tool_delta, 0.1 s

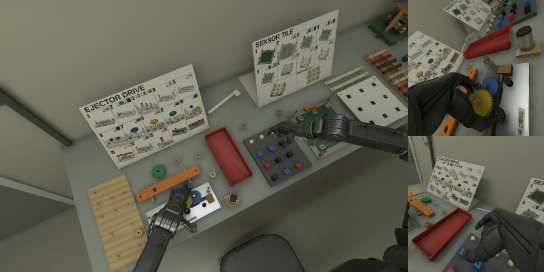R 257 778 331, -41 87 -29, -59 0 81, 31, tips 13 10 105, 12 70 105, 5 37 62, -8 34 55, -18 33 50. L -72 894 138, 0 100 0, -24 0 -97, 62, tips 13 -2 104, 20 -77 105, 5 -77 105, -8 -34 55, -18 -33 50. Base. Camera 940, 0 91 41, 100 0 0

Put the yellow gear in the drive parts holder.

R500500500500500500501t500500500i500500500m500500499r500500500l500500500 L500500504500500500501t500500500i500500500m500499500r500500500l500500500 B500500500
